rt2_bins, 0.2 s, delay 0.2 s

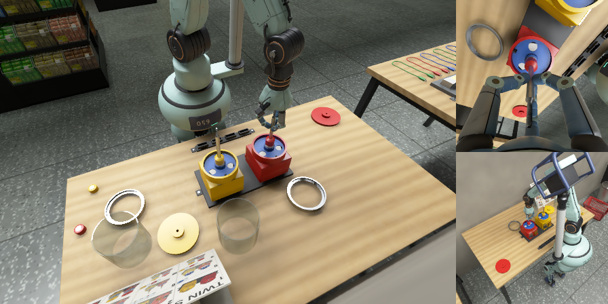R 354 142 226, 0 0 -100, -100 1 0, 5, tips 0 -12 144, 7 4 142, -9 6 143. Base. Camera 793 -185 718, -61 24 -76, 39 92 -3

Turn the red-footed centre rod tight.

0 128 128 128 128 128 38 223 128 128 128 128 128 128 127 127 128 128 128 128
